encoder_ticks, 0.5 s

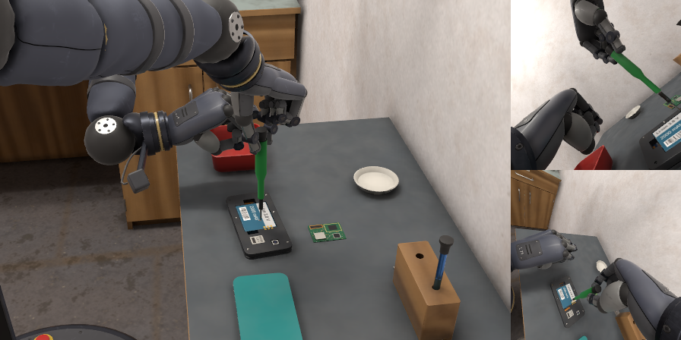R joints 66 51 -98 111 54 -35 19, 463 -115 1033, 0 2 -100, 59 81 2, 3, tips 16 35 125, 16 60 126, 7 45 62, -10 43 56, -22 42 51. L joints 20 5 -89 72 -70 -98 103, 450 6 963, 79 31 -54, -55 -5 -83, 0, tips 21 -44 80, 18 -46 124, 6 -43 74, -10 -40 66, -22 -39 59. Torso joints 921. Base. Camera 509 -868 1489, -6 83 -56, 100 7 -1
2803,2628,938,3315,2666,1647,2261,3,16,35,125,16,60,126,7,45,62,-10,43,56,-22,42,51,2273,2102,1039,2868,1249,934,3219,0,21,-44,80,18,-46,124,6,-43,74,-10,-40,66,-22,-39,59,921,0,0,2048

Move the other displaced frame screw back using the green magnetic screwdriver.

2881,2583,874,3207,3075,1680,1744,0,16,45,122,17,49,121,7,45,62,-11,43,56,-22,42,51,2276,2101,1041,2866,1252,937,3218,0,21,-44,80,17,-48,125,6,-43,74,-10,-40,66,-22,-39,59,920,0,0,2048
